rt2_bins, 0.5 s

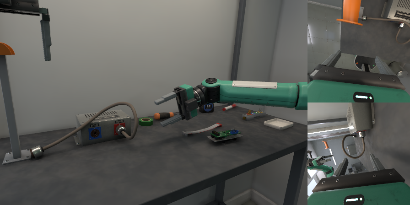R 669 -81 104, 9 95 -31, 0 -31 -95, 70. L 596 295 286, 0 0 -100, 0 -100 0, 110. Camera 149 242 290, 85 -48 -24, -49 -87 2

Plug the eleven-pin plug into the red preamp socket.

1 128 128 128 128 128 128 92 128 128 128 128 128 128 0
